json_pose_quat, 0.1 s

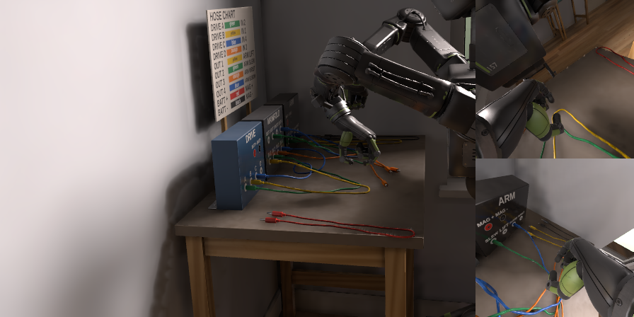R 404 -275 139, 23 0 -97, 1 -100 0, 9, tips 18 30 107, 18 64 108, 6 43 74, -10 40 66, -21 39 59. L 321 61 72, 3 21 -98, 99 -16 -1, 13, tips 17 -27 107, 17 -67 108, 6 -43 74, -10 -40 66, -21 -40 60. Base. Camera 136 1535 504, 32 -91 -26, -95 -31 -7
{"right": {"position": [0.404, -0.275, 0.139], "rotation": [0.001, -0.993, -0.007, -0.117], "gripper": 0.009, "thumb": [0.018, 0.030, 0.107], "index": [0.018, 0.064, 0.108], "middle": [0.006, 0.043, 0.074], "ring": [-0.010, 0.040, 0.066], "little": [-0.021, 0.039, 0.059]}, "left": {"position": [0.321, 0.061, 0.072], "rotation": [0.072, -0.757, -0.645, -0.080], "gripper": 0.013, "thumb": [0.017, -0.027, 0.107], "index": [0.017, -0.067, 0.108], "middle": [0.006, -0.043, 0.074], "ring": [-0.010, -0.040, 0.066], "little": [-0.021, -0.040, 0.060]}, "base": [0.000, 0.000, 0.000]}

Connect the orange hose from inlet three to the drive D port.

{"right": {"thumb": [0.017, 0.029, 0.106]}, "left": {"position": [0.298, 0.012, 0.061], "rotation": [0.072, -0.679, -0.727, -0.068], "index": [0.018, -0.067, 0.108], "ring": [-0.010, -0.040, 0.065]}}
